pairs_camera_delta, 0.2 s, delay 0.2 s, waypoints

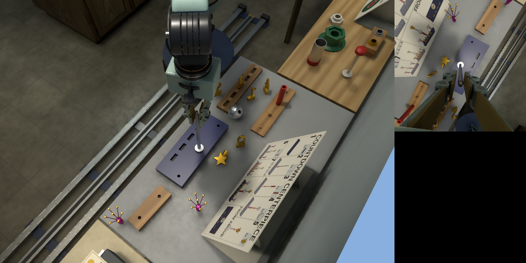R 0 -43 956, 4 48 88, -96 -23 17, 20. Base. Camera 1077, -4 -48 -87

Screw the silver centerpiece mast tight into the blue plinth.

position x=+0 y=-1 z=-1 rotation rx=+0.0 ry=+0.2 rz=+0.3 grip=-12 | base forward=+0 left=+0 turn_left=+0.0
